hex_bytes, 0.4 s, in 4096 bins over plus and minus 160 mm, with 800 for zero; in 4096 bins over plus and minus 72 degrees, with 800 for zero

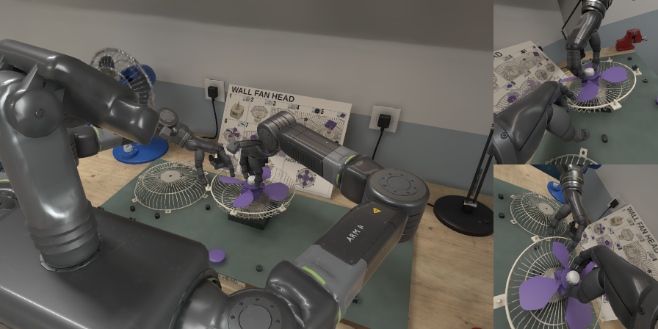R 13 570 792, 2 100 0, -41 1 91, 31, tips 13 23 124, 23 70 125, 6 69 125, -10 40 59, -22 41 54. L -88 607 853, 28 88 -38, -96 26 -10, 48, tips 15 -4 125, 14 -90 126, 6 -44 74, -10 -40 66, -22 -39 59. Base. Camera 714, 0 55 83, 100 1 0

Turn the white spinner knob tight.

7FE8047FF8038003F0BCC81481B7FF8007F280080A7EB7FF8027F582F80E7EE83D839820810800800800817800800800800800800800800800800800800800800800800800800
